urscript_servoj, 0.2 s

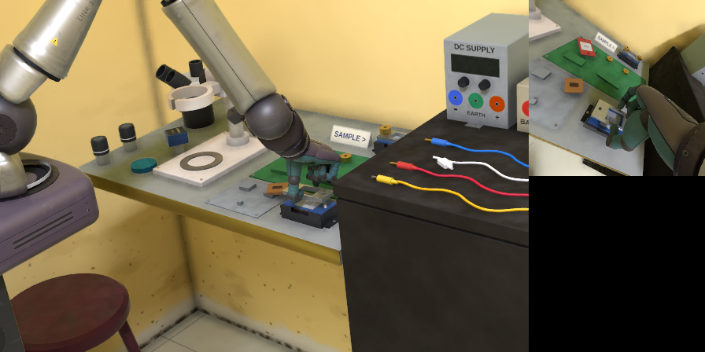R joints 31 47 -11 107 99 33 -123, 497 -224 44, 2 12 -99, 100 -3 2, 21, tips 17 22 107, 17 70 108, 6 45 62, -10 42 56, -22 42 51. Torso joints 668. Camera -593 -1151 742, 66 63 -41, 64 -76 -13
servoj([0.5376, 0.8254, -0.1838, 1.8671, 1.7229, 0.5826, -2.1409])
rq_move(200)
set_thumb([0.017, 0.022, 0.107])
set_index([0.017, 0.070, 0.108])
set_middle([0.006, 0.045, 0.062])
set_ring([-0.010, 0.042, 0.056])
set_little([-0.022, 0.042, 0.051])
set_torso([0.668])

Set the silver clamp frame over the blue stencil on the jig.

servoj([0.5412, 0.8305, -0.1839, 1.8657, 1.7254, 0.5858, -2.1461])
rq_move(241)
set_thumb([0.016, 0.027, 0.105])
set_index([0.018, 0.063, 0.106])
set_ring([-0.011, 0.043, 0.056])
set_little([-0.021, 0.042, 0.051])
